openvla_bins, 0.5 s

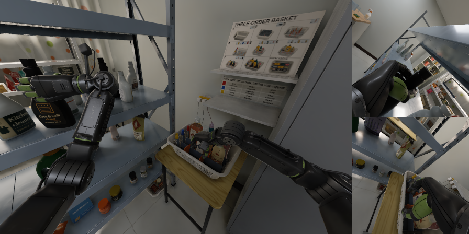R 110 163 558, -4 82 57, -51 -50 69, 49, tips 15 15 124, 24 79 125, 6 79 125, -10 40 66, -21 39 60. L -457 -120 384, -91 -18 38, 42 -42 80, 31, tips 14 -23 124, 20 -69 125, 4 -70 125, -13 -70 121, -28 -68 109. Base. Head -7 30. Camera 1433, 0 -87 -50

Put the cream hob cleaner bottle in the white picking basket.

128 128 128 128 128 128 130 128 128 128 128 128 128 128 128 128 128 128 128 128 128 128 119 121 154 128 128 128 43 128 128 128 128 128 128 128 128 128 128 128 128 128 128 128 128 128 128 128 128
